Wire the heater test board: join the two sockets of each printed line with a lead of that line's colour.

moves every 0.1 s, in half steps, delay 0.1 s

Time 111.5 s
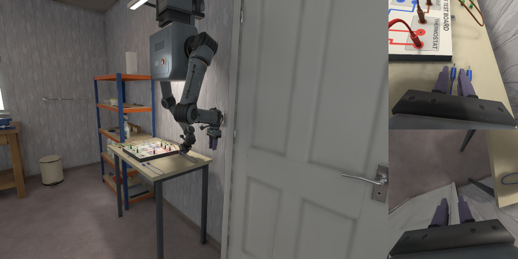C512 R529595551495600500449497586025e488528474 L473636651465570562587500549025e448526641

hold
hold
L500500500500500500475
hold
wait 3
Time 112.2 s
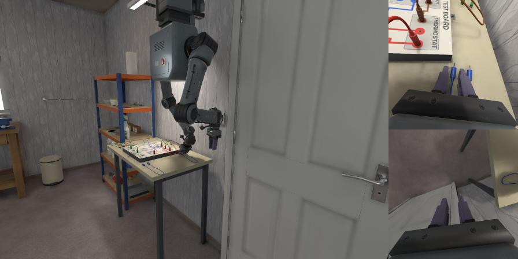C512 R529595551495600500449497586025e488528475 L473636651465570562587500549025e448526641

hold
hold
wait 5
L500496500
L498470498
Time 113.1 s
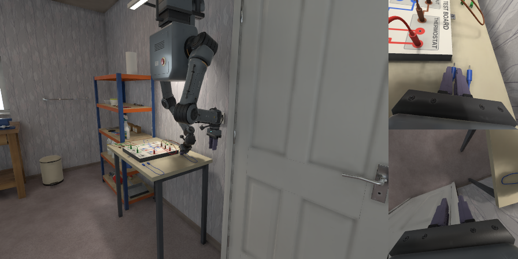C512 R529595551495600500449497586025e488528475 L473636651465570562587500549011e448526641

L494440498496500500500
L486420498482500492500
L482408498468498481500e379462543
L476410503459496475500
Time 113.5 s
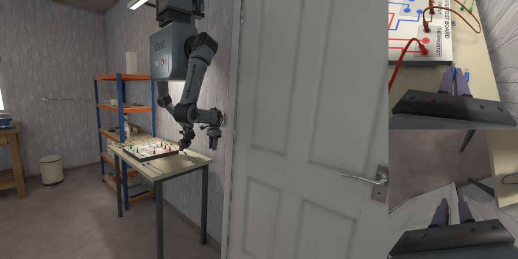C512 R530595551495600500449497586025e488528475 L472625650467575557587501549011e435523646

L472420505457496475500
L456436499457494473500
L440450494455492473500
L424462488453492473500
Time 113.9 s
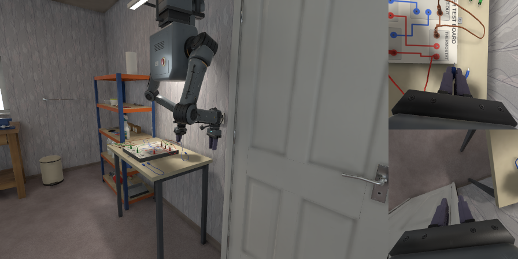C512 R529595551495600500449497586025e488528475 L465607650483594530585499552011e410508656

L414472482453492471500
L407482480457492469500
L403488480459492469500
L400492483459492469500
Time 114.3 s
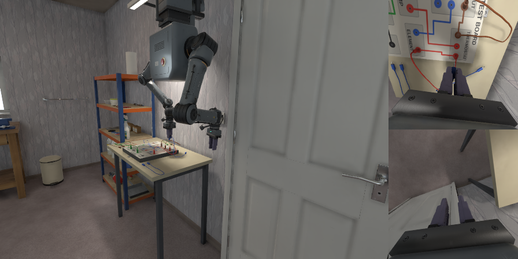C512 R529595552495600500449497586025e488528475 L446601646502600496582501558011e395476670

L400496487459492469500
L408498488461490467500
L416500490461490465500
L426506492461488465500
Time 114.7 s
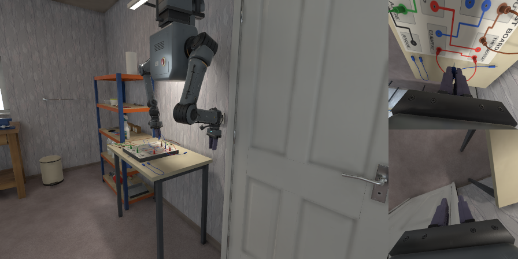C512 R529595552495600500449497586025e488528475 L425600643526591467578500563011e395462673

L436516494463488469500
L452544491475488479500
L472570493490488488500
L488572494496492496500
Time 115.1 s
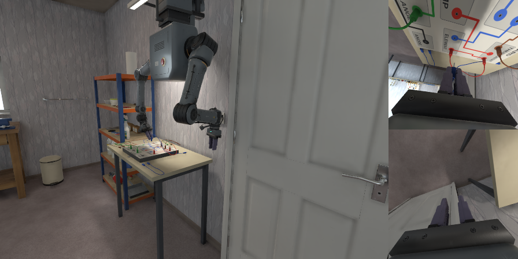C512 R529595552495600500449497586025e488528475 L410605642549572450572500570011e388475664

L496558498
L500540502
L500526502
L500512500
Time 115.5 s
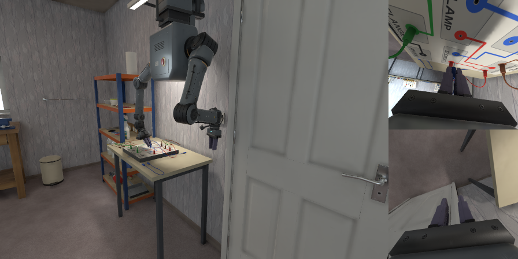C512 R529595552495600500449497586025e488528475 L409618641552570450569500572011e389490656

hold
L500500502
hold
hold
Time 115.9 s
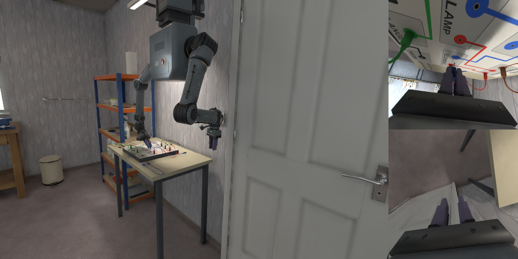C512 R529595551495600500449497586025e488528475 L409620641551570451569500572011e390492655

hold
hold
hold
L500510500
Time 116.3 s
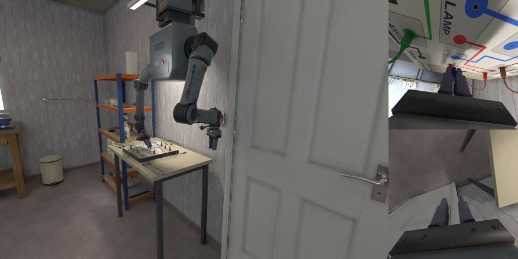C512 R529595551495600500449497586025e488528475 L409620641552570451569500572011e390492655

L500520500
L502520498
L500514498
L500512500
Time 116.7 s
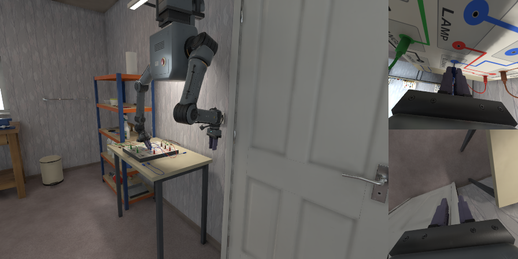C512 R529595551495600500449497586025e488528475 L409623641552570450569500572011e391496654

L500512500
L500508500
hold
hold
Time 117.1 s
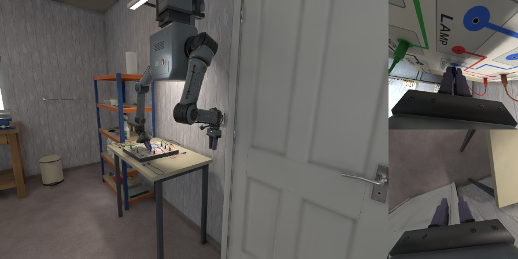C512 R529595552495600500449497586025e488528475 L409625641552570450569500572011e393498653

hold
L500508500502500502500
L502514498504500504500
L502518498
L502520498
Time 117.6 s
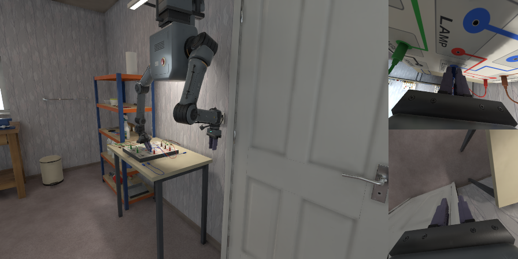C512 R529595552495600500449497586025e488528475 L409626641551571451569500572011e393499652

hold
hold
hold
L500506498
L502498500
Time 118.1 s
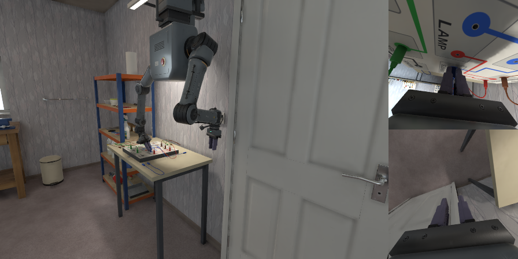C512 R529595552495600500449497586025e488528475 L409627641551570451569500572010e394501651

hold
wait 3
L500498500500500500515
hold
hold
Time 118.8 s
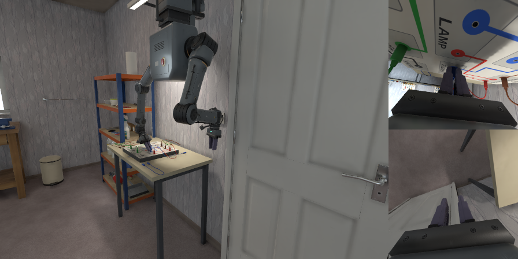C512 R529595551495600500449497586025e488528475 L409627641550572452569500572010e393499652

hold
hold
L500500500
L498496502
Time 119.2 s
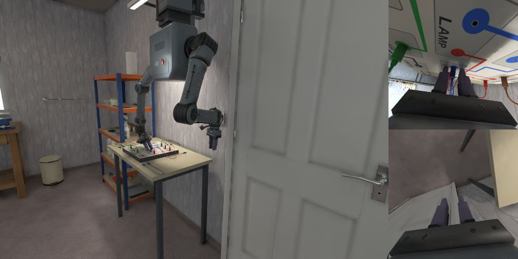C512 R529595552495600500449497586025e488528475 L409627641550572452569500572025e393499652

L488472510
L478444519
L480422513
L496414494
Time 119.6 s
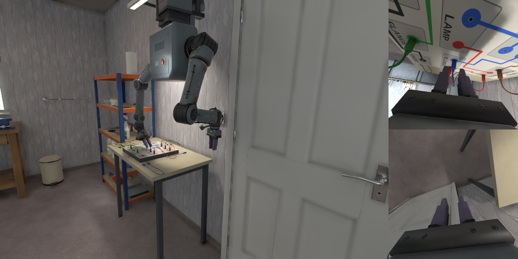C512 R529595551495600500449497586025e488528475 L407620643550572452569500572025e390492655

L519422466
L537434445
L541444443
L533454453
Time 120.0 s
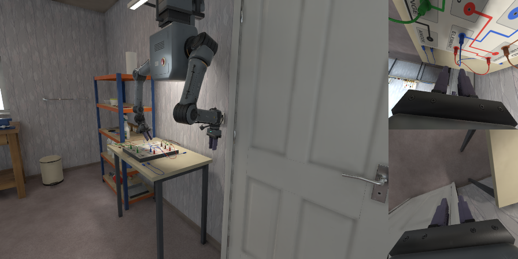C512 R529595551495600500449497586025e488528475 L411602635550572452569500572025e386473663

L517474474
hold
L500500498
hold
L500500500 B499500499
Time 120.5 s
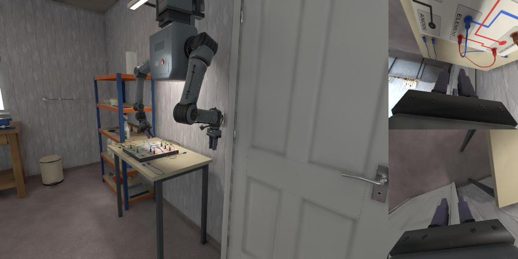C512 R529595551495600500449497586025e488528475 L414597630550572452569500572025e388467666

B493502492
B482507478
B470512463
B459516450
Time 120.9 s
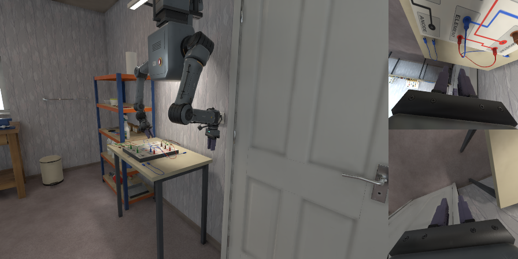C512 R525595547495600501453497588025e482528473 L413597631548572449573500569025e388468668

B451520441
B446523434
B445524431
B446523432
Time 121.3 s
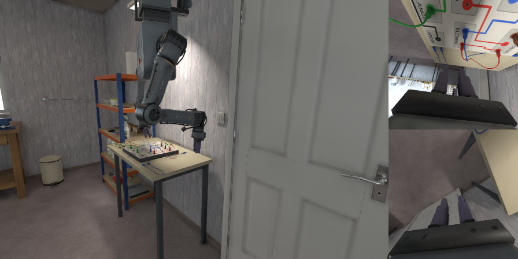C512 R499595533495600501471497596025e447528469 L405597637538572441584500554025e388468677

B449521437
B455518445
B465514456
B476510470
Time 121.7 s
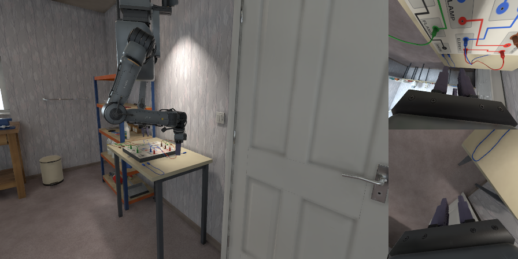C512 R475595525495600502487497599025e407528471 L400597643527572436592500539025e391468686

B488505485
hold
hold
hold
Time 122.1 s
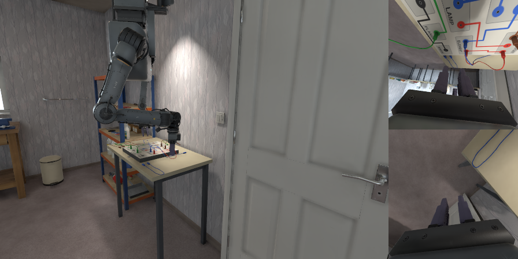C512 R467595523496600502493497600025e396528473 L399597645523572434594500533025e392468689

hold
hold
hold
L485520472509498504500
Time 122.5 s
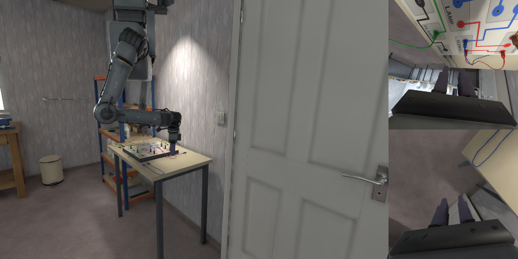C512 R467595523496600502493497600025e396528473 L399597645523572434594500534025e392468689

L472536443518494508500
L470524414520496512500
L477504401519502515500
L488492396516508514500
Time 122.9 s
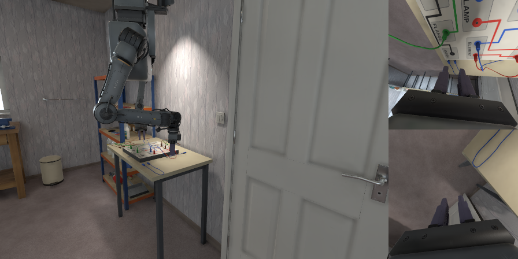C512 R467595523496600502493497600025e396528473 L394602631519581444593502536025e388471687

L496488394515514510500
L504492393514518509500
L513498396511520508500
L522510397512526505500
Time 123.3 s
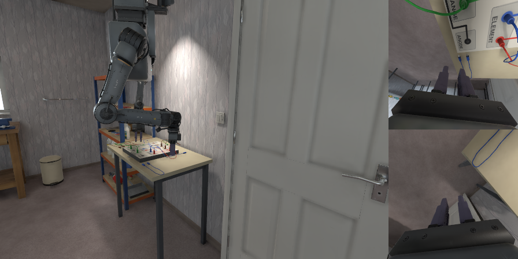C512 R467595523496600502493497600025e396528473 L394600607507588452596506526025e385475685

L532520403514532504500
L544524409516536500500
L556524418519540497500
L567518439524542494500
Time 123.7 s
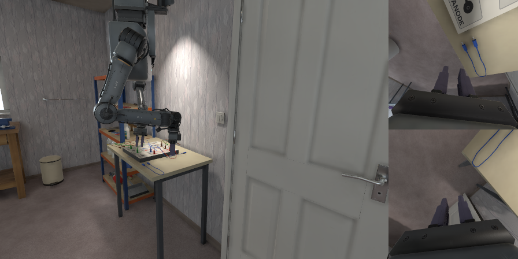C512 R467595523496600502493497600025e396528473 L400604588496592460600506505025e380493674

L577512461527544490500
L585506489528544485500
L590500511532540483500
L593494534534536482500
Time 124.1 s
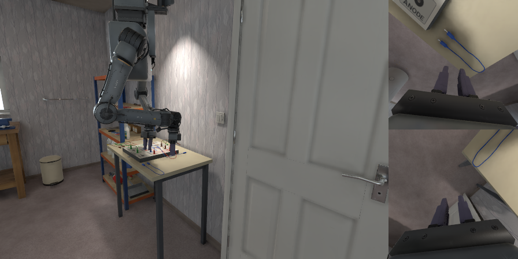C512 R467595523496600502493497600025e396528473 L417606578494598481596501472025e387511662

L595488551534532479500
L593484568533526478500
L590482579532520479500
L582488586531516481500
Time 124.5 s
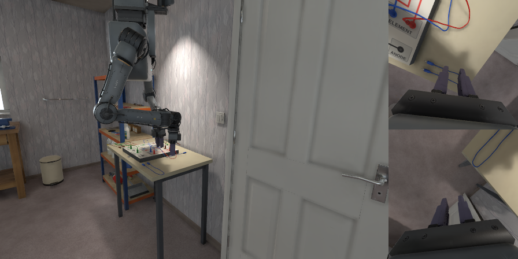C512 R467595523496600502493497600025e396528473 L441603591510599510585497447025e404515663

L575500589531514481500
L567518591529510482500
L561534594526504484500
L551546591522502486500
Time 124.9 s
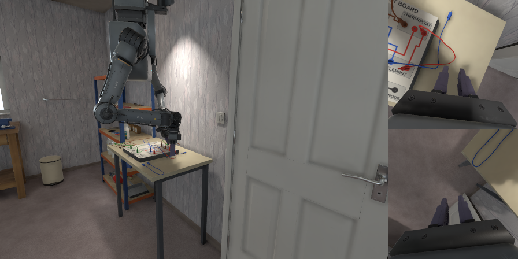C512 R467595523496600502493497600025e396528473 L457605611525592530579498439025e426507670

L543550590520502487500
L536548585518500488500
L527540576517498489500
L517528561513498491500
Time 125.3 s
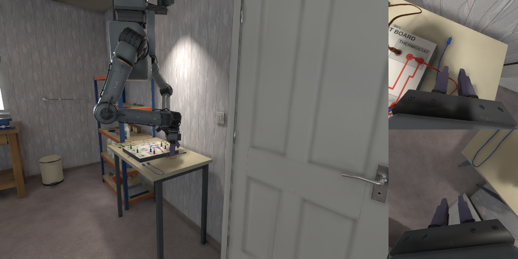C512 R467595523496600502493497600025e396528473 L466615629533584542579500438025e439504669

L513518550510498493500
L508508536506498494500
L504500525504498498500
L502498521504498498500
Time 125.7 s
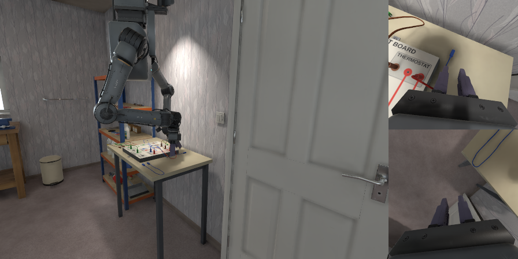C512 R467595523496600502493497600025e396528473 L469619641538578550580500440025e443504668

L502500521504498498500
L502500512504498498500
hold
hold
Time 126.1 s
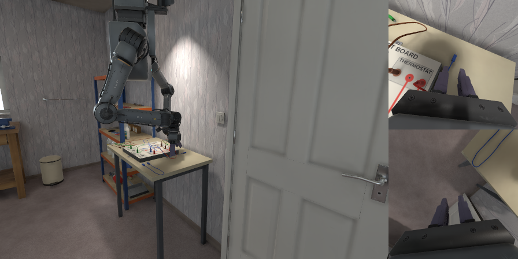C512 R467595523496600502493497600025e396528473 L470619645538576552581500441025e442503668

hold
hold
L519516526502500499505
L537532553503502496500
L543544559508502494500
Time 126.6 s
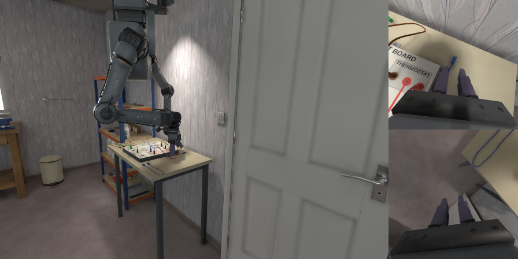C512 R467595523496600502493497600025e396528473 L471620647538576553581500441025e442504668

L538552550511502492500
L522552529508502494500
L509542513505502497500
L501532506
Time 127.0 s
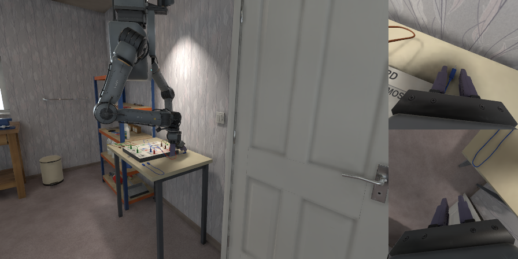C512 R467595523496600502493497600025e396528473 L479632658543570557580500440030e444510661

L500522500
L500510500
L500504500
hold
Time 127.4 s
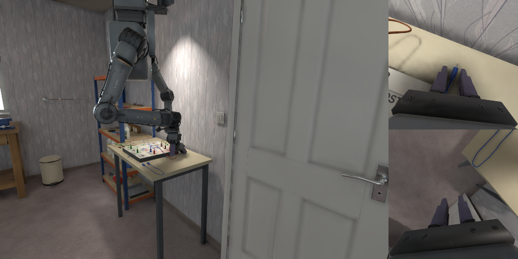C512 R467595523496600502493497600025e396528473 L479636658543570557580500439030e443514657

hold
hold
hold
hold
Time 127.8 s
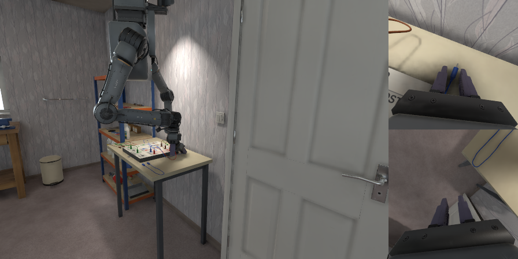C512 R467595523496600502493497600025e396528473 L479636658543570557580500439030e443514657

hold
hold
L500500500500500500470
hold
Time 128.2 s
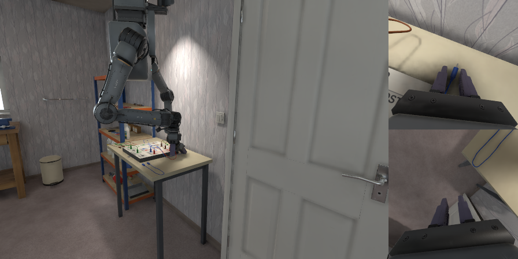C512 R467595523496600502493497600025e396528473 L479636658543570557580500439030e443514657

hold
hold
hold
hold
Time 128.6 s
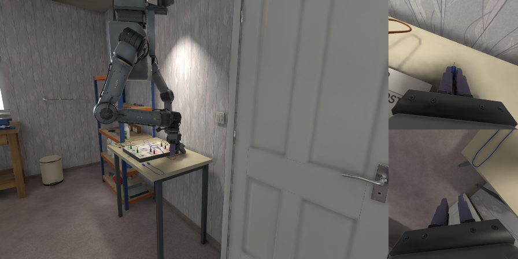C512 R467595523496600502493497600025e396528473 L479636658543570557580500439012e443514657

hold
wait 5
L503496496
L508480477
L515464456498500501500
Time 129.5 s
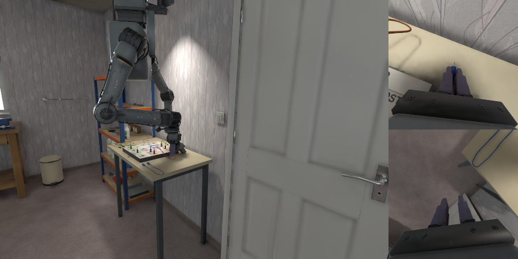C512 R467595523496600502493497600025e396528473 L479636658543570557579500439012e443514657

L525468428490500507500
L530480407481500515500
L529490396471500522500
L523496395463500529500
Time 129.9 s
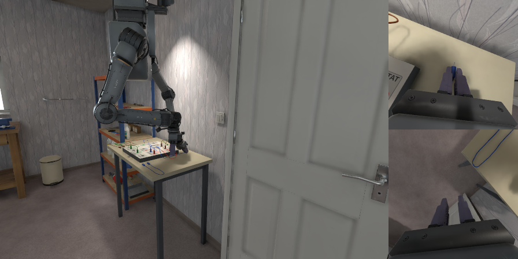C512 R467595523496600502493497600025e396528473 L485630640537579549579500439012e444511659

L515494401458500531500
L507490403456500532500e490514490
L497490404458500531500e502514478
L490488404458498531500e510516472
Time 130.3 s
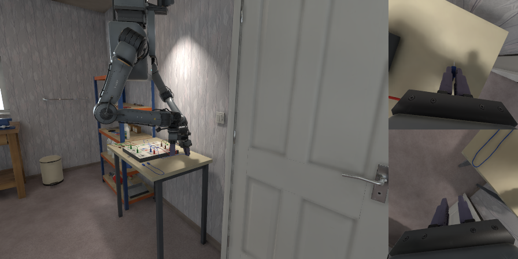C512 R467595523496600502493497600025e396528473 L488628618517596521579500439012e440514658

L483486409458494531500
L480482420458492531500
L476472438458488531500
L472464456459484529500
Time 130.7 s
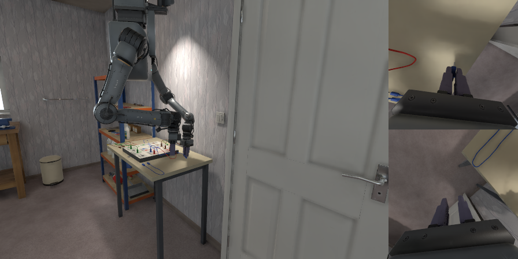C512 R467595523496600502493497600025e396528473 L484624598493599489582499443012e442517653

L469456476458480527500
L462446493459476524500
L456434515458472520500
L447428533459472517500
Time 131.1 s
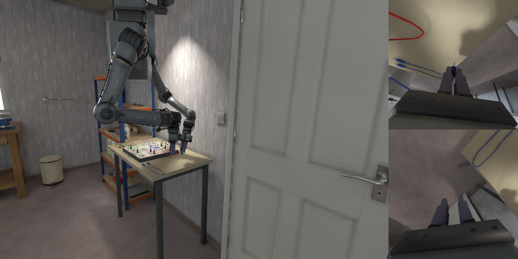C512 R467595523496600502493497600025e396528473 L478615594480590460589500455012e439515657

L443432551464470513500
L442440561469468510500
L436452568480468506500
L436464575492470502500
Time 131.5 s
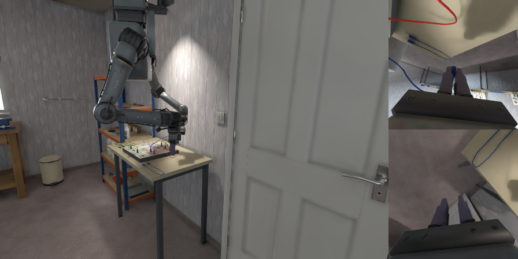C512 R467595523496600503493497600025e396528473 L466599604484573434597500477012e421506673

L434476580497472499500
L436486584497472499500
L439492585498474501500
L441496588500474500500
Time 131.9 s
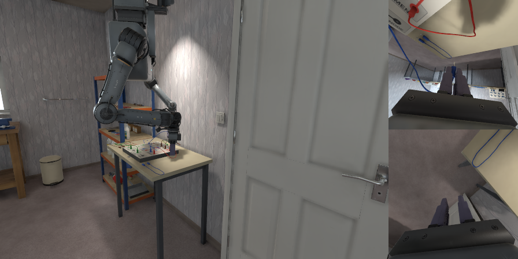C512 R467595523496600503493497600025e396528473 L450593624501570429600500502012e404488685

L441502590502474499500
L441506588502476499500
L442510587500476500500
L443514589500476500500
